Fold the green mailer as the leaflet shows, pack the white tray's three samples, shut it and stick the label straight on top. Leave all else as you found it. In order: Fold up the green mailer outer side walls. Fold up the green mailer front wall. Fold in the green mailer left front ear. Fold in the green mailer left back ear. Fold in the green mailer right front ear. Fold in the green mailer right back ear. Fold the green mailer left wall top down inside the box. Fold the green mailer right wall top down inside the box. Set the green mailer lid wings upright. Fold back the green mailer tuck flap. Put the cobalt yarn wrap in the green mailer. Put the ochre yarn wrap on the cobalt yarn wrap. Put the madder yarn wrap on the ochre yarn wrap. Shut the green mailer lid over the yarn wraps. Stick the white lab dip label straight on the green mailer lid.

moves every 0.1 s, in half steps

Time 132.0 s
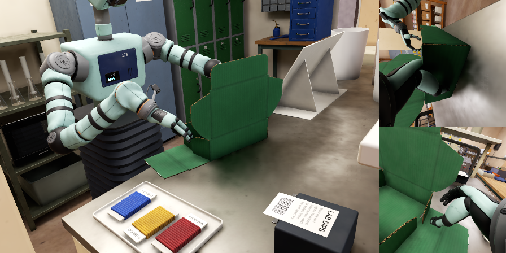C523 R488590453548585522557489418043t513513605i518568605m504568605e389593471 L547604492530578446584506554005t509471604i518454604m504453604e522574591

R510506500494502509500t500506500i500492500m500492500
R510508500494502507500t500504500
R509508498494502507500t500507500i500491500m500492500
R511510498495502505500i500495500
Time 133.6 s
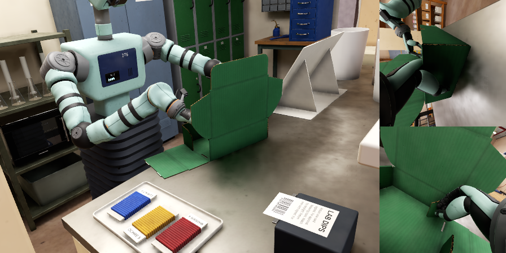C523 R508596462548588507554477419005t513531604i518549606m504549605e405593478 L547604492530578446584506554005t509471604i518454604m504453604e522574591

R525498497i500501500 Lt505486496
R494496499500500498500
R469496499504500501500i500499499m500501500
R459498499505500503500
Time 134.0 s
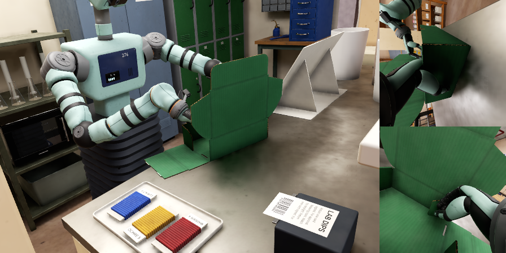C523 R508596462548587507554476419007t513530605i518550606m504548605e405593478 L547604492530578446584506554005t509470604i518454604m504453604e522574591

R456498494507500506500m499502500
R449496481508500508500m500501500
R444494473509498506500
R445488482505498503500
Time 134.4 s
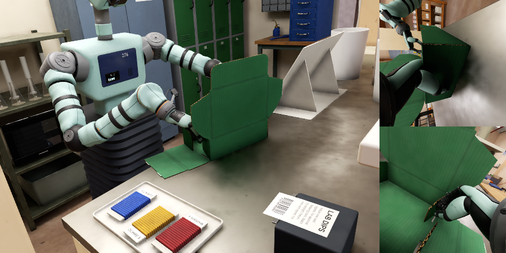C523 R497596458545589512555483418007t513530605i518549605m504550605e397595475 L547604492530578446584506554005t509470604i518454604m504453604e522574591

R445484490e461500483
R446482494e461498483
R456484496
R476490499
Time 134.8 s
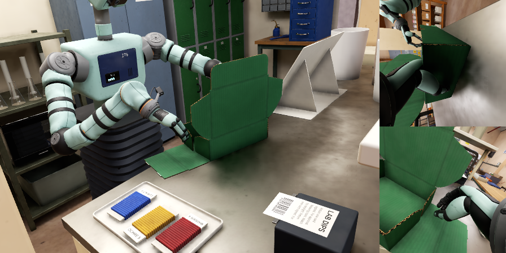C523 R486593457544589513556484418007t513530605i518549605m504550605e388595473 L547604492530578446584506554005t509470604i518454604m504453604e522574591

hold
hold
hold
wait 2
R497496503
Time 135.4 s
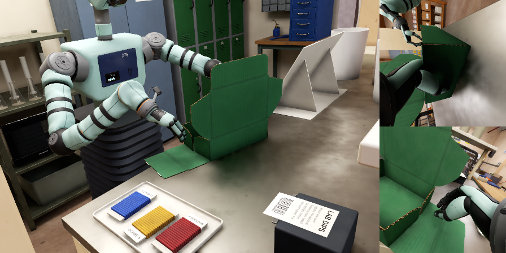C523 R485593456544589513556484418007t513530605i518549605m504550605e388595472 L547604492530578446584506554005t509470604i518454604m504453604e522574591

hold
R498496502
hold
hold
R464508498511504488500 L497506503
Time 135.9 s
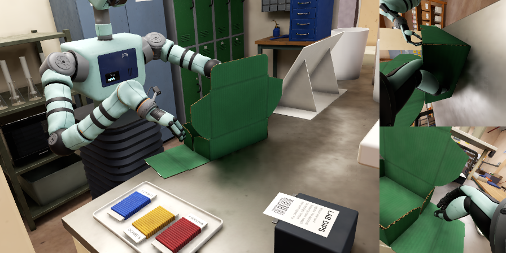C523 R485592457544589513556484418007t513530605i518549605m504550605e388595472 L547604492530578446584506554005t509470604i518454604m504453604e522574591

R426518492520508476500 L497510503t506477490i499513494m500509495
R412522489523510472500 L495514503t508465480i499520489m500513493
R414524489523510472500 L496516501t508464479i499521488m500514492
R420530493523508472500 Lt509462477i499520489m500512495
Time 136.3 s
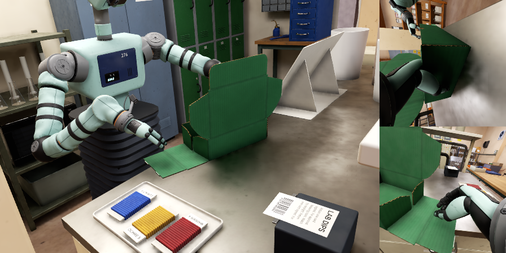C523 R468597455562575522547487413007t513530605i518549605m504550605e366603479 L547605492530578446584506555003t508470604i517455603m505453604e522574591

R428534494523508472500
R436540494523510472500
R443550498523510472500 Lm498512494
R457564501523508472500
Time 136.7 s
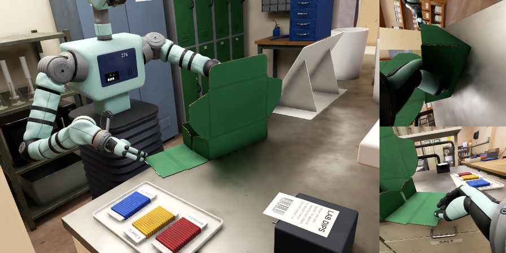C523 R453606454578556529539493408007t513530605i518549605m504550605e348609494 L547605492530578446583506555003t509469604i518455603m507454604e522574591

R478572507523508472500
R518558522517508479500
R550530534509504488500t500498500i500502500m500502500
R540478525492496500500
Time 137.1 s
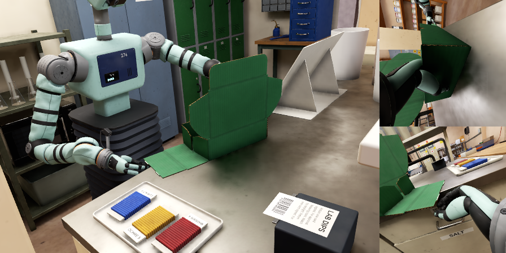C523 R456617458587538531534499406008t513529605i518550605m504550605e349615506 L547605492530578446583506555003t509470604i518455603m508454604e522574591

R512432511477488509500t500497500i500502500
R505414505471484512500t500497500i500503501m500502500
R513414505471484512500m500502500e514474437
R523420507471484512500t500496500i500505500m500504500e526474436
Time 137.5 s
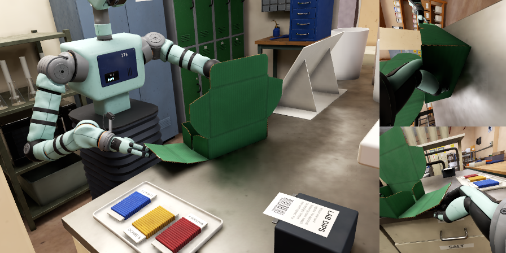C523 R458601460580551531544484412014t513526605i518553606m504553605e351611496 L547605492530578446583506555003t509470604i518455603m508454604e522574591

R528428510471482512500t500498500i500503500m500502500e531470435
R532438513471482512500t500496500i500506500m500504500e534466438
R534446514471484512500t500498500m500502500
R536458514471484512500t500496500i501507500m500504500
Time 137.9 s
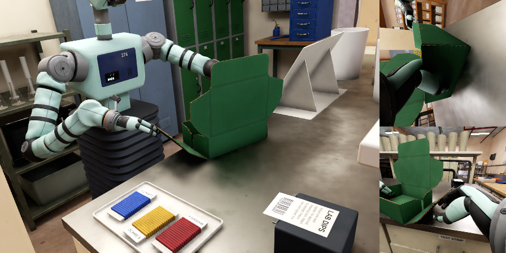C523 R465588462571565527557470423022t513523605i517557605m504556605e358604482 L547605492530578445584506555003t509470604i518455603m508454604e521574591

R537466516471484512500t500498500i501504500m500502500
R539468517471484512500t500495500i501507499m500504500
R541472519471484512500t500498500i500505500m500502500
R543476520471482512500t500495500i500507500m500504500
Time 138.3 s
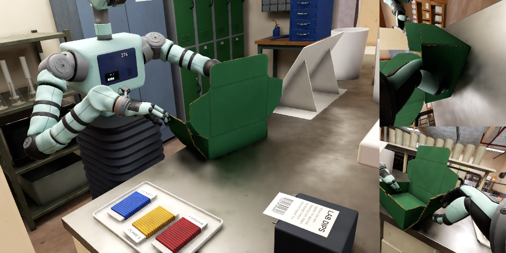C523 R473582466561577519569461439030t513519605i518563605m504560605e367597473 L547605492530578446583506555003t509470604i518455603m508454604e522574591

R543480520471482512500t500497500
R541486519471484512500t500495500i500506500m500504500
R541490519471484512500t500497500i500504500
R539494517471484512500t500496500i500505500m500504500
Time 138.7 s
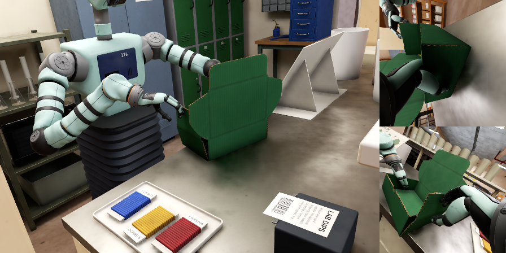C523 R482580469551586507580456458038t512515605i518567605m504564605e378590467 L547605492530578446583506555003t509469604i518455603m508454604e522574591

R536498514471484512500
R532502511471484512500t500497500i500505500m500503500
R531504509471484512500t500497500m500502500
R531506507471484512500i500504500m500502500
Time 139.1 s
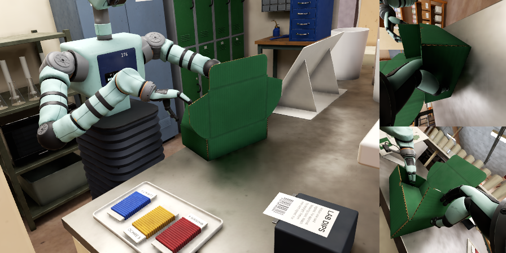C523 R489580471542590493588457478044t512512605i517570605m504567605e386585464 L547605492530578446583506555003t509470604i518455603m508454604e522574591

R529510506471484512500t500497500i501505500m500503500
R523512505471484512500
R520514504471484512500t501497500i501505500m500503500
R518516502471482512500
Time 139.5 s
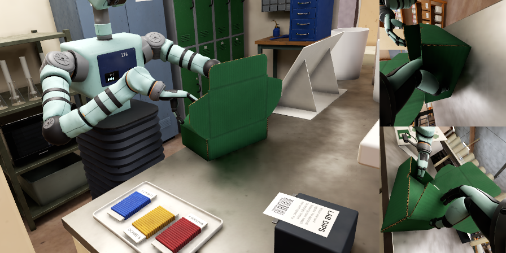C523 R494583471536590477593463499050t512509605i518572605m503570605e391580463 L547605492530578446583506555003t509469604i518455603m508454604e522574591

R516516501471484512500t500498500i500504500m500502500
R513516499470484514500
R511516498472484514500t500498500i500503500m500502500
R509514498471484512500
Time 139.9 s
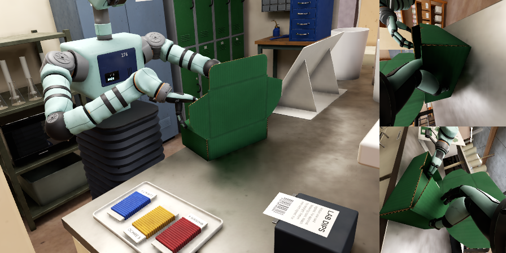C523 R496587470531587461595474518054t513507605i518576605m503572605e395577462 L547605492530578446583506555003t509469604i518455603m508454604e522574591

R507514497473486510500m500501500
R505508497484492509500i500500501
Ri500499501
Ri500497501
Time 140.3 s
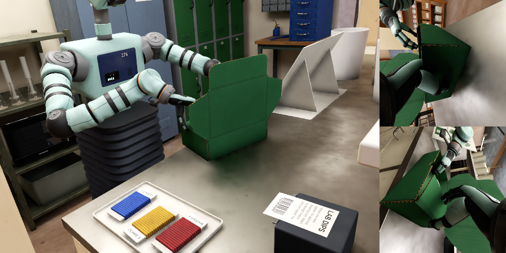C523 R497589470529583452595483527057t513506605i518577606m503573605e396575462 L547605492530578446583506555003t509469604i518455603m508454604e522574591

R500500500500500500500
Ri500496500
Ri501496500
Ri501496500
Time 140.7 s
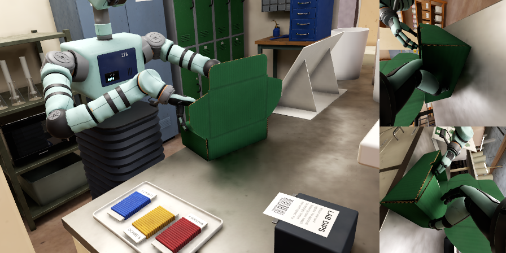C523 R497589470529583452595483527056t513506605i517575606m503573605e396575462 L547605492530578446583506555003t509469604i518455603m508454604e522574591

R502500500500498500500i501496500
R502504498495488503500
R501508494490476506500
R500508492490472508500
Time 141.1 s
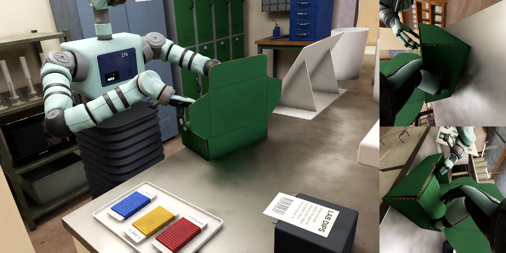C523 R497590469532582452592486537054t513506605i518573606m503573605e395574461 L547605492530578446583506555003t509469604i518455603m508454604e522574591

R500510490490472508500t500501500i500497500m500498500
R504520491489476502500t500502500i500498500m500499500
R506530489491484494500t501513499i500492499m500495499
R506528489495492495500t501525496i499484498m500491499
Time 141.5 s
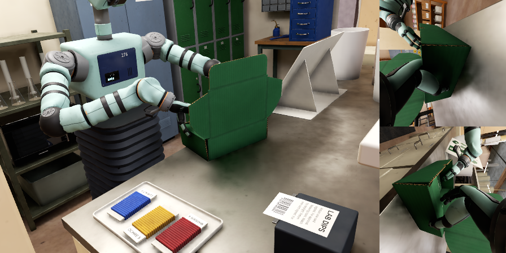C523 R498594467540578452584490553050t513509605i518571605m503571605e392573460 L547605492530578446583506555003t509469604i518455603m508454604e522574591

R506524491497498497500t503538489i499474495m500486497
R505518495499502496500t503536487i500475494m500487497
R505514497501506494500t504533487i500479494m500487497
R508514500501506494500t505525492i500488497m500493500
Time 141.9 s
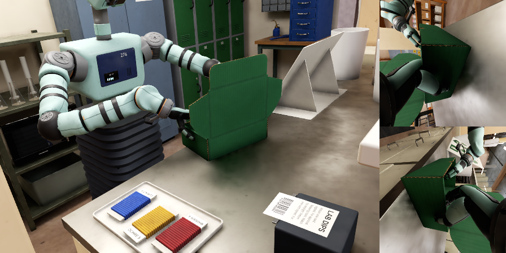C523 R497597465542576450584488552017t510524602i518553603m503556602e390576461 L547605492531578446583505555003t509470604i518455603m507454604e521574591

R510514500501504494500t504515497i500495499m500499502
R510514500t505508499i500501500m500504502
R508514500t504504500i500503501m500505501
R507512497499500504500t504501501i500505502m500505501
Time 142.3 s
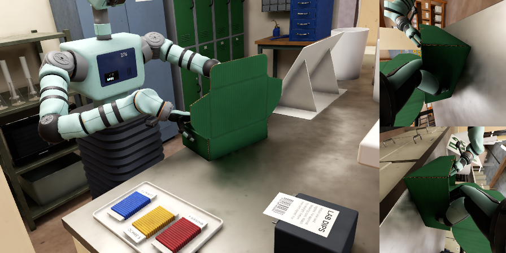C523 R498599464543575450585485551018t509524603i517553603m503556604e390578462 L547605492531578446583506555003t509470604i518455603m507454604e521574590

R505510497499500506500t504502500i500502501m500503501
R502506498497500505500t504512497i500494498m500498500
R500504498496500507500t504524491i500484494m500493498
R501504496496502507500t505531485i500479491m500490496
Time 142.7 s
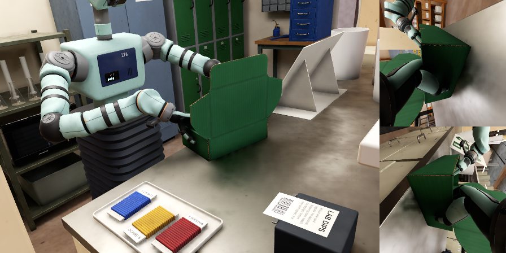C523 R498600464539576448585491551017t511525603i517554604m503556604e391577461 L547605492531578446583506555003t509470604i518455603m507454604e522574591

R500502498496502507500t505530486
R502504498494500511500t505533484i498476489m501490497
R500506498493500515500i497475489
R499506496t504533483
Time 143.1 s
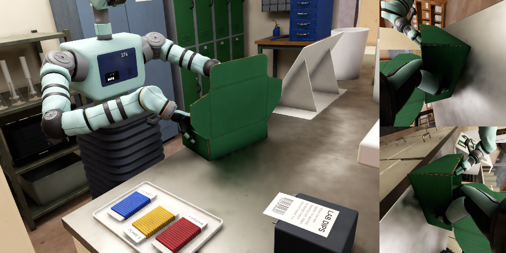C523 R498600463534576445586499551014t512527603i519554604m504553603e393575461 L547605492530578446583506555003t509470604i518455603m507454604e522574591

R499508494499502504500
R497508493500504500500
R497508493502506498500
hold
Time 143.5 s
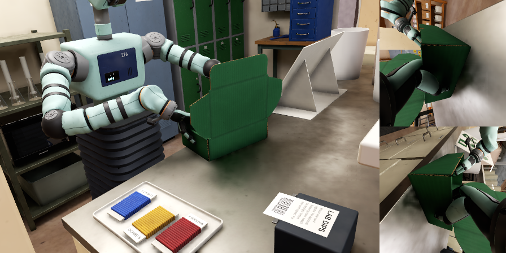C523 R498600463533576445587497549013t512527603i517553604m504552603e393575461 L547605492530578446583506555003t509470604i518455603m507454604e521574591

hold
hold
R502502492502496498500
R502498492503492495500
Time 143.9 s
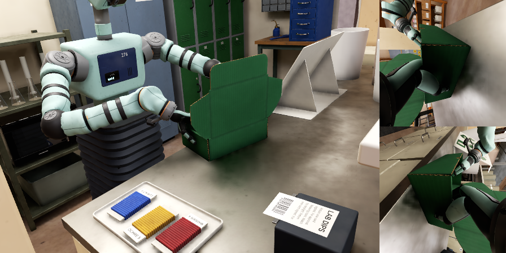C523 R498600463536577447586495551013t512527603i518553604m504552604e392576461 L547605492530578446583506555003t509470604i518455603m507454604e521574591

R502496492504494493500t503533482
R501494494504494493500
R499492496503494495500
R499492496503496495500
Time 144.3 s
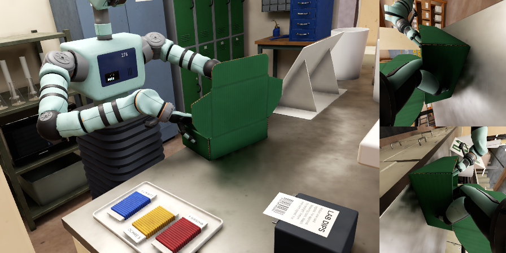C523 R498599462542576451583489555013t511528603i518554604m504553604e390576460 L547605492531578446583506555003t509470604i518455603m507454604e522574591

R499494496501498496500
Rt503531484i499475488
hold
R500498498
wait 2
R502498498502500502500
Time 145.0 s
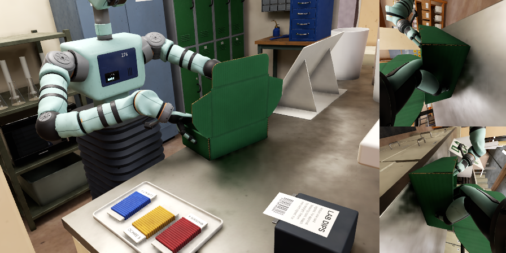C523 R498599462544575451582488555012t511528603i518554604m504553604e389576460 L547605492530578446583506555003t509470604i518455603m507454604e522574591

R502500500501502504500t501528486i499478490m500491497
R504500501501504506500t500522491i499482493m500494498
R504500501t499514495i500488496m500497499
R504502501501502504500t500505498i500496499m500499499
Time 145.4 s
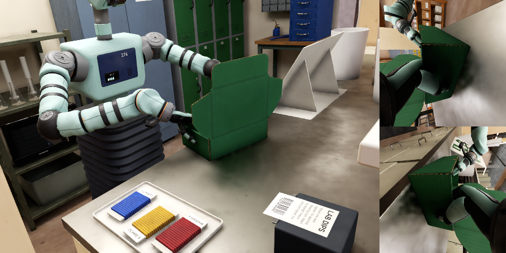C523 R498600462540577451584490554013t511527603i518554604m504552604e390575460 L547605492531578446583506555003t509470604i518455603m507454604e522574591

R506506501503502507500t500501500i500501500m500501500
R508514502515502505500t500500499i500502500
R507520504526502504500m500502500
R506516501518500504500t501501499i500502500m500502500
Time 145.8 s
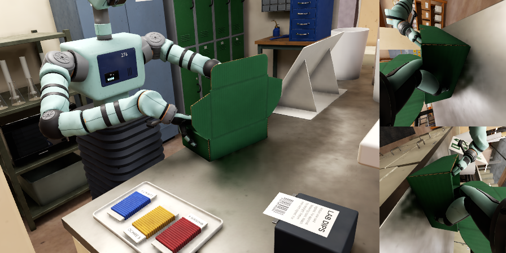C523 R498602463537583459585488551020t509523603i518556605m504554604e392575460 L547605492531578446583505555003t509470604i518455603m507454604e522574591

R502506500505500507500t504503501i500500501m499501501
R502502500498500508500t505514498i499493499m499496500
R502500500496500507500t505527491i499483494m500491497
R500500500496500507500t506538481i499475489m500486494
